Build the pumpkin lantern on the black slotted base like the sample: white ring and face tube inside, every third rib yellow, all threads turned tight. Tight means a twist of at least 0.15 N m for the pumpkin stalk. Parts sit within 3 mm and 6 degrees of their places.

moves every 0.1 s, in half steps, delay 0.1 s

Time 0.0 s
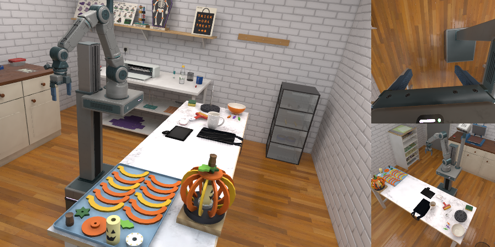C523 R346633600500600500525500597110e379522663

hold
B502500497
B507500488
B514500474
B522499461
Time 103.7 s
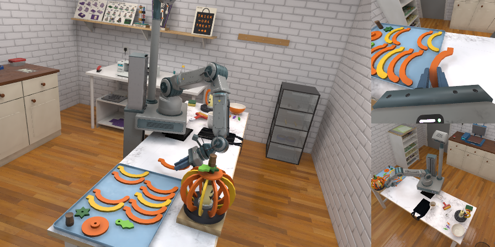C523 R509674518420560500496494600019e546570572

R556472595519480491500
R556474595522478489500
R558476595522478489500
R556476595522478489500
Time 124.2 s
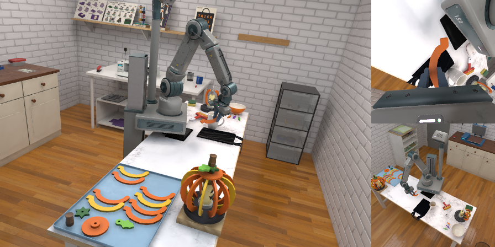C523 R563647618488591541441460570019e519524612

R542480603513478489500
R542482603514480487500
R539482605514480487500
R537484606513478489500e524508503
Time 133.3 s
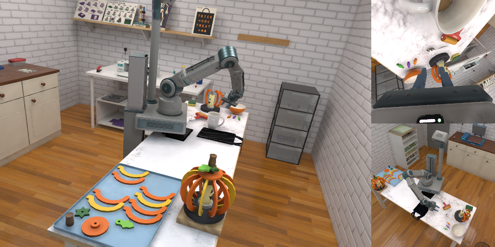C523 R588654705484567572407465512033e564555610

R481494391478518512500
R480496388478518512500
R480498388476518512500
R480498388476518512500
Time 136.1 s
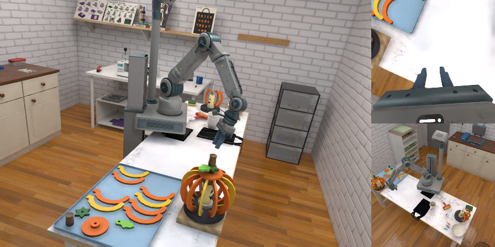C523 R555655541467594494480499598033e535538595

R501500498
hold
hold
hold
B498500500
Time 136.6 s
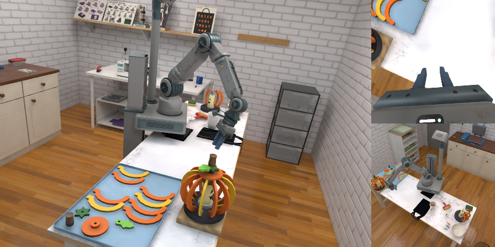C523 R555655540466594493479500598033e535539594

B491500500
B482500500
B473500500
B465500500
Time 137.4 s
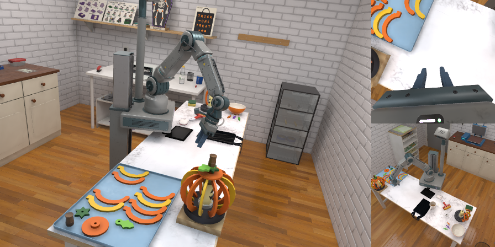C523 R530655541466594493480500598033e513539595

B435500500
B432500500
B431500500
B430500500
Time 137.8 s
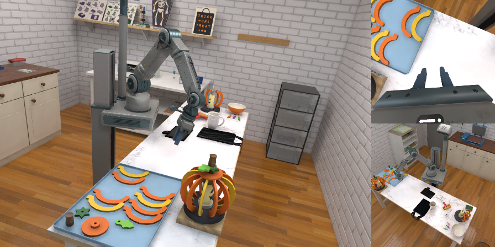C523 R501655542466594493480500598033e486539595

B430500500
B432500500
B435500499
B438500499
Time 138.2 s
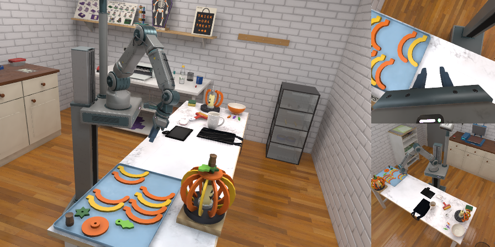C523 R471655543467594493480500598033e455539596

B443500500
B449500500
B456500500
B464500500
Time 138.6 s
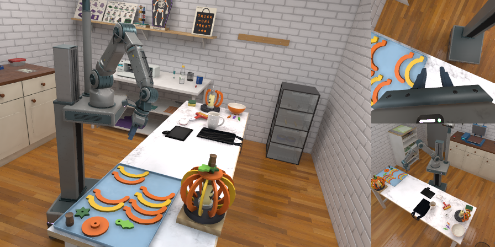C523 R447655543467594493480500598033e430539597

B472500500
B481500500
B489500500
B498500499
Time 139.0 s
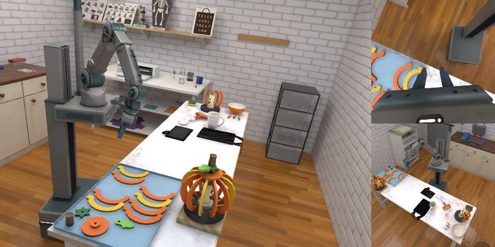C523 R436655544467594493480500598033e417539597

B508500495
B517500489
B526500482
B535499475
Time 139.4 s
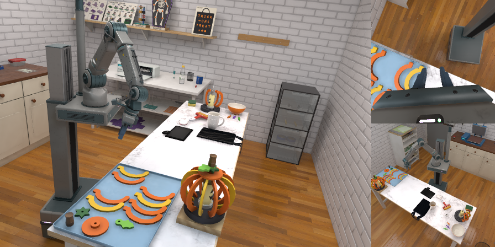C523 R439655542466594494482500598033e419539597

R500500500 B543499470
B549498466
B555498463
B561498459
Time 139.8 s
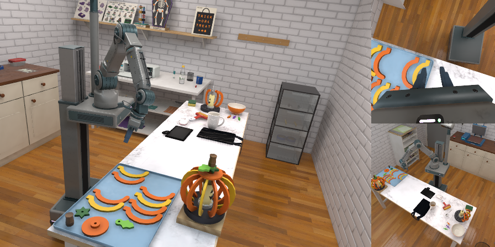C523 R448655534466594497491500600033e432539590

R501500498 B565498458
B568497455
B570497452
B570497453
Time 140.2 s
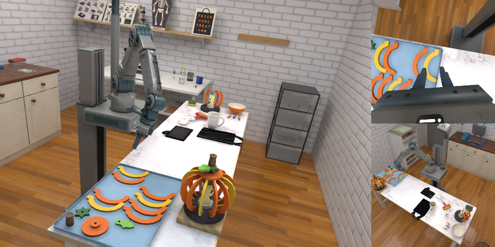C523 R461655520466594502504500600033e453539579

B569497455
B566497455
B563497458
B559497461
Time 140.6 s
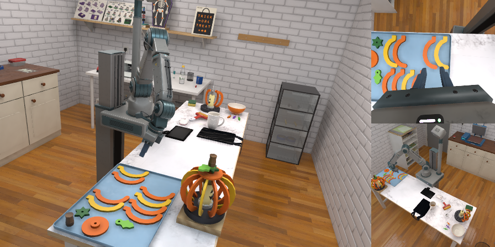C523 R472655504466594506518500598033e472539563

B553498466
B546498470
B539499475
B531499480
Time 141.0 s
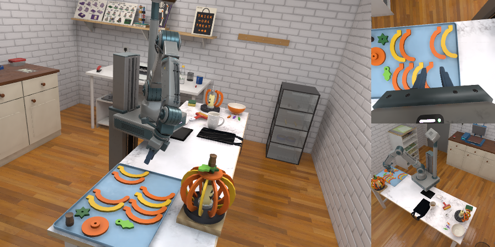C523 R479655491467594510528500596033e486539549

B522499487
R499500502 B513499492
hold
hold
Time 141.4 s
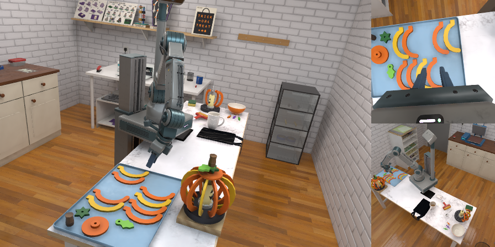C523 R482655486468594511532500595033e492539543

hold
hold
hold
R500514484 B500500500
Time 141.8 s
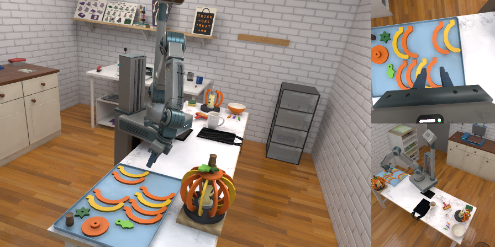C523 R482655486468594511532500595033e492539543

R499528466
R498546448
R501556438
R506564435
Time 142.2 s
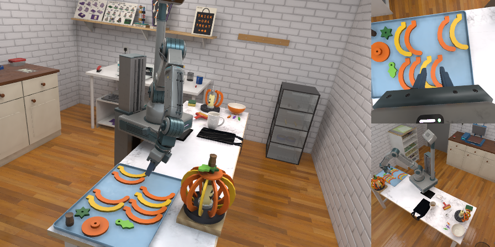C523 R482663478468594511532500595033e493545536

R509568438500498500500
R512570449
R514568465
R512556480
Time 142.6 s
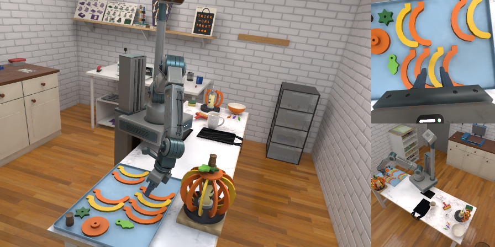C523 R484678466467594512531499595033e494560524

R506540493
R500522500
hold
hold
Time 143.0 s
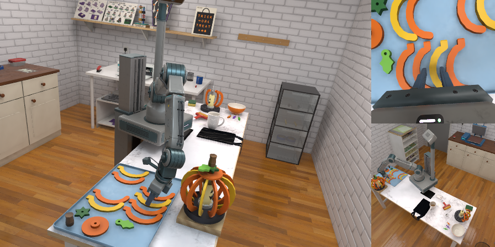C523 R485685465468594511531499595033e496568520

hold
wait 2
R500504500498502499500
R498508499498504499500
R498510499500504500500
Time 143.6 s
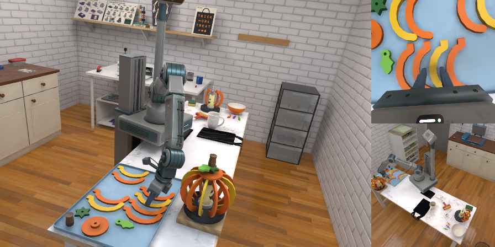C523 R485686465468594511532500595033e496567520

R498510499500504500500
R498510499
R498510499
R500510500
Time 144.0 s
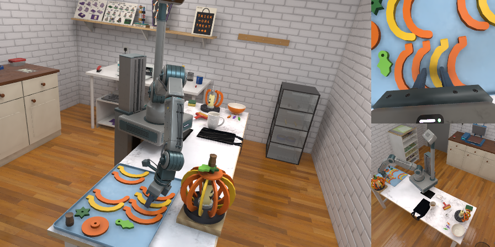C523 R485688464468594511534500594033e496569519

R500512500
R500510500
R500508500
R500500500
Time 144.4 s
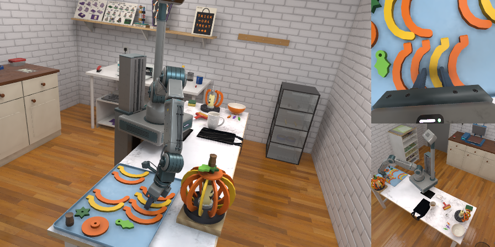C523 R485690465468594511534500594033e496571519

hold
hold
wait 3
R500498500
R500496500500500500467
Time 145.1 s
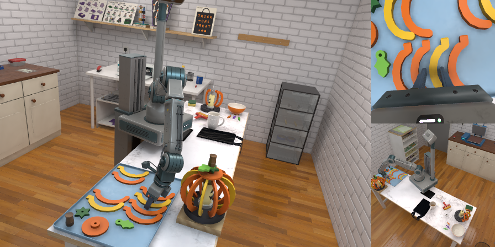C523 R485690465468594511534500594033e496571519

hold
hold
hold
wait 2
R500478500
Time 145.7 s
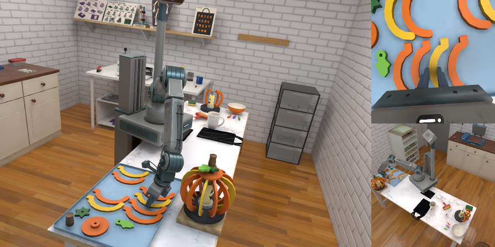C523 R485689465468594511534500594019e496570519

R501458504
R501456527503498497500
R504464553505494495500
R509468579510490493500
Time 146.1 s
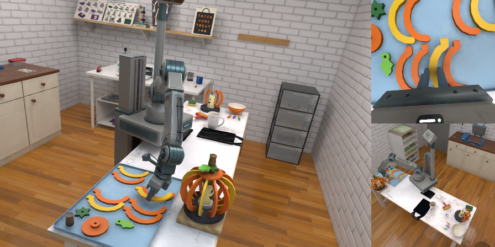C523 R485682468469594512533499594019e495564522

R520466599513488491500
R533468605513488491500
R544468602515488492500
R553470600517486492500
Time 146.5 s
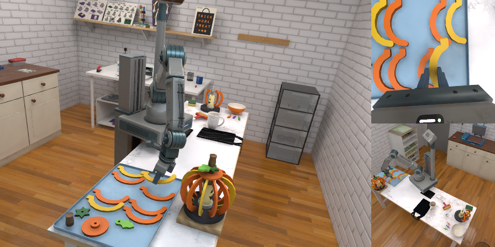C523 R490675489474595517524489596019e494551531

R557472599517486492500
R560474598514486494500
R562476596514486494500
R562476596516486494500
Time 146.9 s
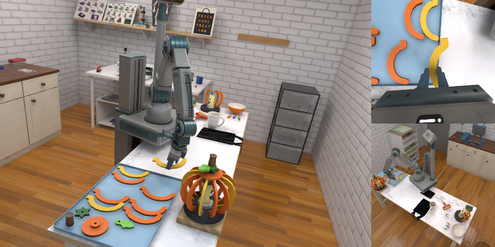C523 R502668510476594525513478597019e495541541

R560476596517486492500
R560478596517486492500
R562478596515486492500
R562478596515486492500
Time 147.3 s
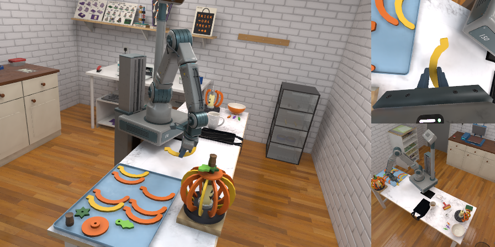C523 R515663531478592533501466594019e498536548

R560478598517486492500
R560480598517486492500
R560480596515486492500
R562480596513486491500
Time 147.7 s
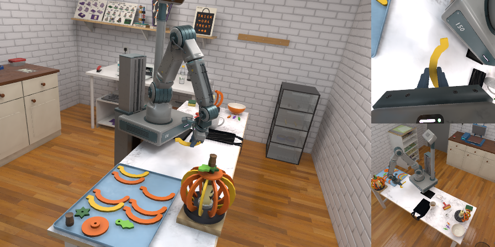C523 R527659553479589541489456589019e501532555

R560480598515486490500
R558480597515486490500
R557480599515486490500
R557480601513486489500
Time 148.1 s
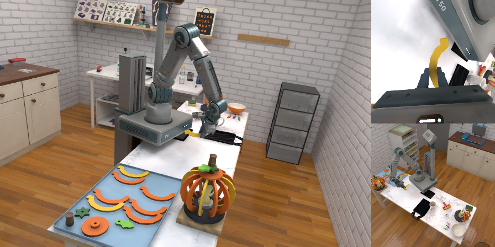C523 R540654574480586547476449583019e505530560

R555482601514488487500
R552482602514488487500e519504507
R550482603512488487500e521506506
R547482605512488487500
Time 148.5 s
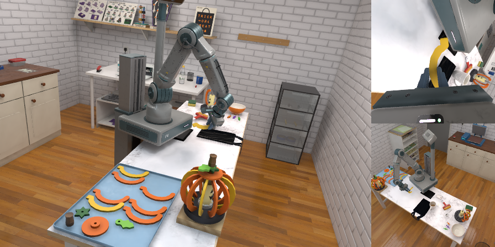C523 R551650596481583553464444574019e510530564

R545484606512488487500
R543486606510490486500
R540486607510490486500
R538486608511490484500
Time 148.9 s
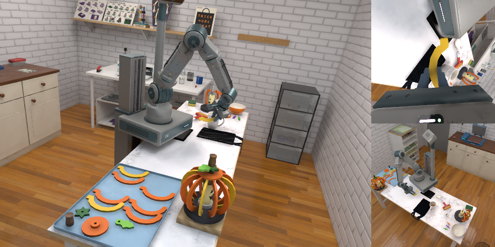C523 R560647619484580558452442566019e516531567

R536486608509492484500
R534486609509492484500
R531486611509492484500
R531486611511492484500
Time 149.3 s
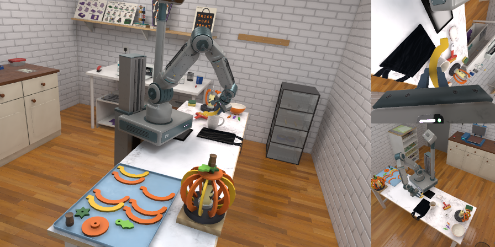C523 R567644643488577562441444558019e524534571

R531486611511492482500
R529488610509492482500
R529488610509492484500
R531490613509490484500
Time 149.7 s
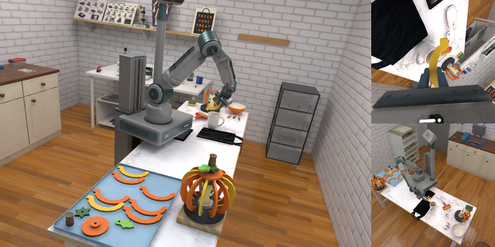C523 R572641667493574567431448550019e533538577

R531492611509490482500
R531496611509490482500
R531500611507490483500
R534506609505490483500
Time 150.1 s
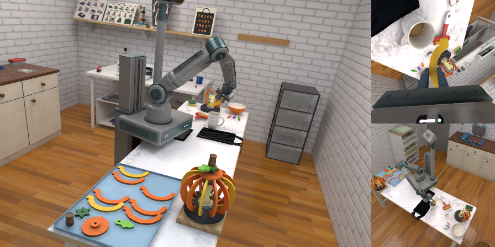C523 R578640692496570571421454541019e544544587

R532512609505490481500
R532516609504492480500
R532520607504492480500
R530524606502490478500
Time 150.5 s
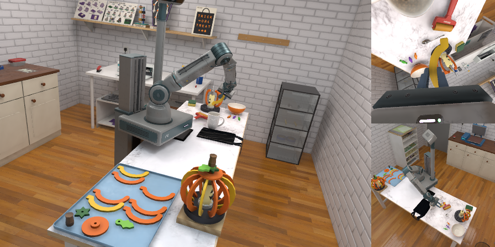C523 R585643716500568573413464533019e553551604

R531528604500490477500
R533530605500490477500
R530530606500488477500
R531530604500488479500
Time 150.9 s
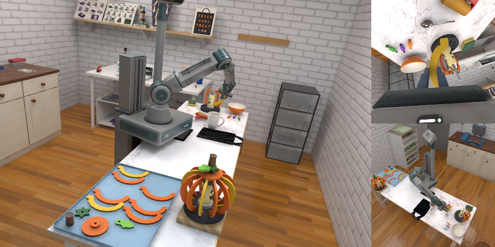C523 R590649739504567574406478525019e557561624

R529528602500488479500
R527528595499490481500
R521528581500492484500
R508528554501496490500
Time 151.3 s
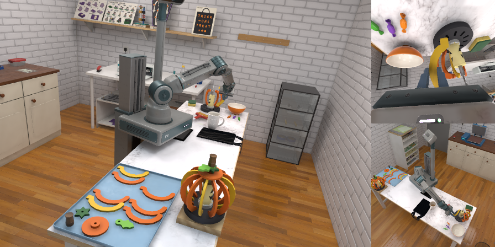C523 R595655761506567574402491516019e556574644

R498528531
R497518512
hold
R501500498
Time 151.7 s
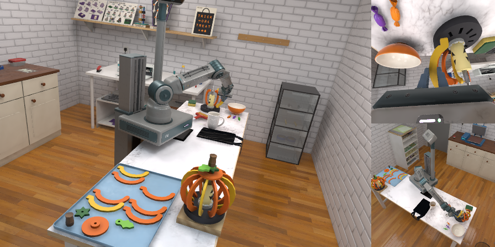C523 R595660767508566574401494515019e555581652

hold
hold
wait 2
R502506509511500497500
R501510519522500496500
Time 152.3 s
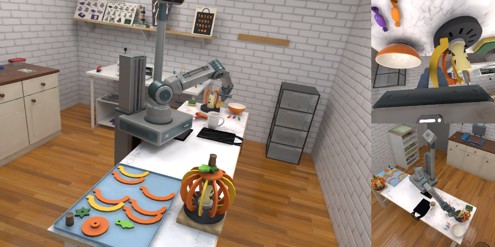C523 R595659767508566575401494515019e555581652

R502512521526500495500
R502508521530500496500
R502508521530500496500
R505506520530500496500
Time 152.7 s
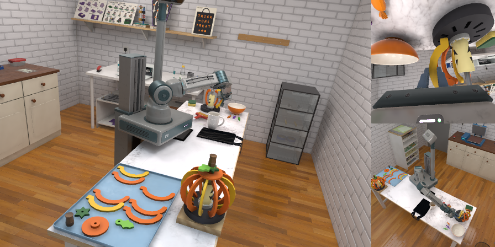C523 R595662772510549587401494514019e563594646

R503506519526500495500
R503506513519500497500
R502504507511500499500
hold
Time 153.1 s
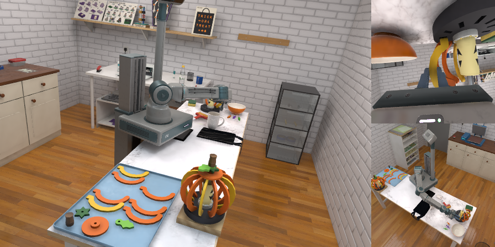C523 R596663776511534593401494514019e567614640

hold
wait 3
R498502499
R498506499
R500508500
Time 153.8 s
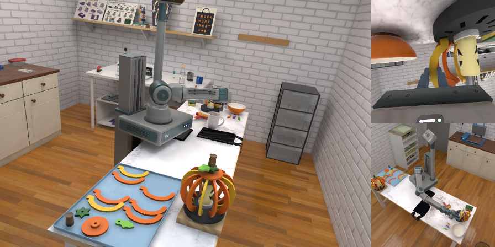C523 R596663776511533594401494514019e567616640

R500508500
R500510500
R500510500
R500508500
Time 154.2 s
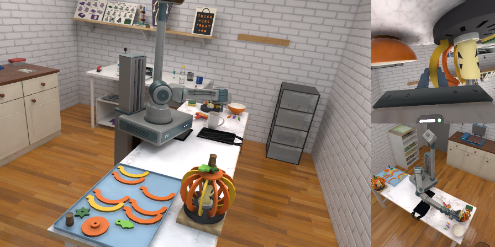C523 R596665776511533594401494513019e566618640

R500508500
R500510500
R500510500
R501508498
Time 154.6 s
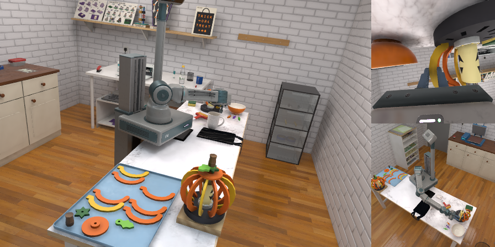C523 R596667776511533594401494513019e566620640

R499508498
R500512500
R500514500
R500500500
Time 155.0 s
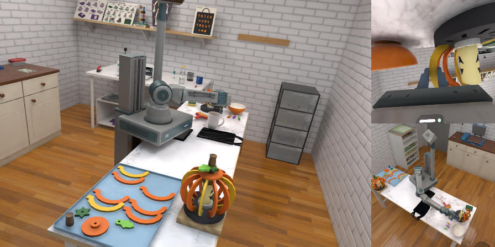C523 R596668776511532594401494513019e566622640

hold
hold
R498500499
hold
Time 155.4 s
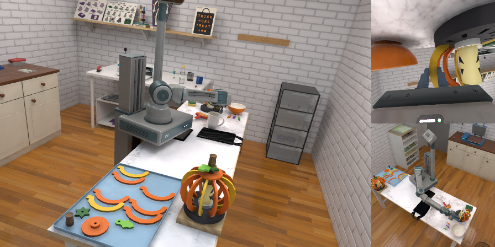C523 R596668776511533594401494514019e566621640

hold
R498502499
R498506499
R498510499
R500512500
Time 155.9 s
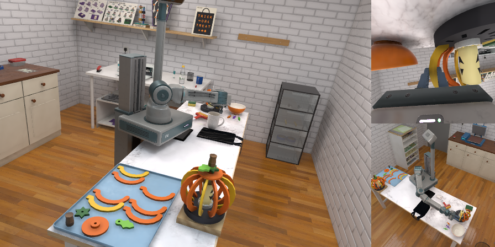C523 R596668776511533594401494514019e566621640

R500514500
R499500502
hold
hold
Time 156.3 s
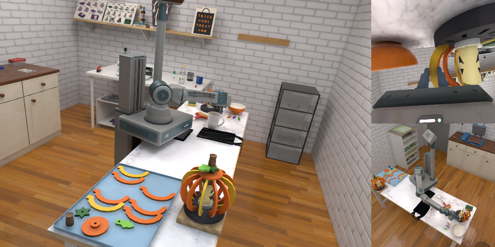C523 R596668776511533594401494513019e566622640

hold
hold
hold
R498502499500500500514
hold
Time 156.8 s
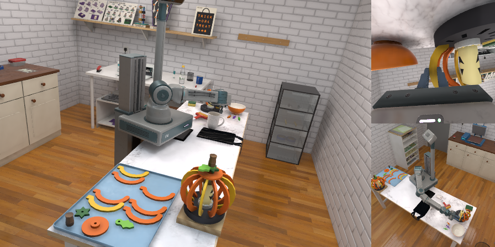C523 R596668776511533594401494514019e566621640

hold
hold
R503494488
R508486463
